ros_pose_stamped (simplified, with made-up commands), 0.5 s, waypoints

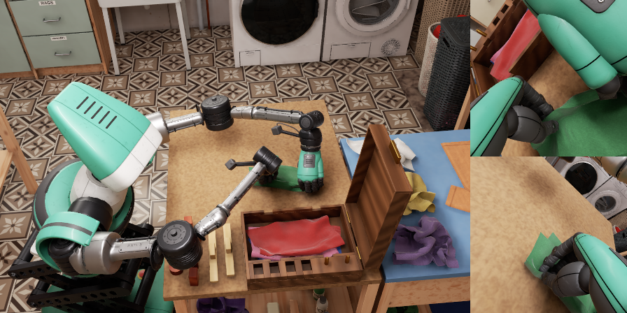R 557 178 28, 2 1 -100, -22 98 0, 0, tips 14 46 123, 22 56 125, 3 47 124, -12 47 122, -28 49 110. L 693 183 20, 5 18 -98, -4 98 18, 0, tips 14 -37 125, 19 -50 125, 4 -49 126, -12 -47 122, -27 -49 109. Base. Camera 716 -871 1171, -16 70 -70, 98 18 -4
right_pose: {position: {x: 0.5574, y: 0.1783, z: 0.0285}, orientation: {x: -0.109, y: 0.994, z: 0.001, w: 0.012}}
right_gripper: {position: 0.0000}
right_thumb: {thumb_x: 0.0140, thumb_y: 0.0460, thumb_z: 0.1226}
right_index: {index_x: 0.0217, index_y: 0.0557, index_z: 0.1255}
right_middle: {middle_x: 0.0034, middle_y: 0.0475, middle_z: 0.1245}
right_ring: {ring_x: -0.0124, ring_y: 0.0466, ring_z: 0.1219}
right_little: {little_x: -0.0277, little_y: 0.0490, little_z: 0.1096}
left_pose: {position: {x: 0.6930, y: 0.1833, z: 0.0202}, orientation: {x: -0.017, y: 0.995, z: 0.090, w: 0.025}}
left_gripper: {position: 0.0000}
left_thumb: {thumb_x: 0.0143, thumb_y: -0.0370, thumb_z: 0.1250}
left_index: {index_x: 0.0193, index_y: -0.0503, index_z: 0.1254}
left_middle: {middle_x: 0.0035, middle_y: -0.0489, middle_z: 0.1261}
left_ring: {ring_x: -0.0124, ring_y: -0.0473, ring_z: 0.1218}
left_little: {little_x: -0.0274, little_y: -0.0494, little_z: 0.1095}
base: {forward: 0.0000, left: 0.0000, turn_left: 0.000}

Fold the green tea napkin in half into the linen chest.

right_pose: {position: {x: 0.5582, y: 0.1795, z: 0.0407}, orientation: {x: -0.109, y: 0.994, z: 0.006, w: 0.012}}
right_thumb: {thumb_x: 0.0166, thumb_y: 0.0573, thumb_z: 0.1178}
right_index: {index_x: 0.0205, index_y: 0.0462, index_z: 0.1219}
right_middle: {middle_x: 0.0040, middle_y: 0.0448, middle_z: 0.1233}
right_ring: {ring_x: -0.0124, ring_y: 0.0474, ring_z: 0.1219}
left_pose: {position: {x: 0.6930, y: 0.1860, z: 0.0327}, orientation: {x: -0.017, y: 0.996, z: 0.090, w: 0.025}}
left_thumb: {thumb_x: 0.0171, thumb_y: -0.0567, thumb_z: 0.1180}
left_index: {index_x: 0.0195, index_y: -0.0391, index_z: 0.1211}
left_middle: {middle_x: 0.0044, middle_y: -0.0420, middle_z: 0.1230}
left_ring: {ring_x: -0.0123, ring_y: -0.0477, ring_z: 0.1218}
left_little: {little_x: -0.0274, little_y: -0.0493, little_z: 0.1094}
base: {forward: 0.0000, left: -0.0001, turn_left: 0.000}
